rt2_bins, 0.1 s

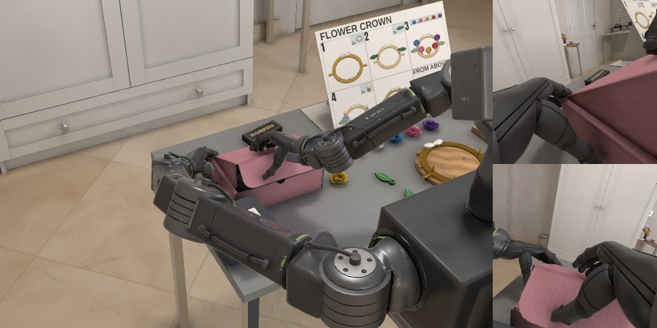R 603 57 126, 36 49 -80, 93 -12 35, 65, tips 13 -1 104, 17 76 105, 4 76 105, -10 77 102, -23 78 91. L 696 123 50, -1 -61 -80, -90 36 -26, 81, tips 13 11 103, 17 -90 104, 3 -89 106, -11 -90 102, -24 -88 86. Base. Camera -352 608 1007, 68 -37 -63, -47 -88 1

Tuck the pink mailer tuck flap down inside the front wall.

0 131 128 126 128 131 128 92 128 128 128 128 128 128 128 128 128 128 128 128 128 128 128 128 128 128 128 128 128 0 128 128 128 128 128 128 128 128 128 128 128 128 128 128 128 128 128 128
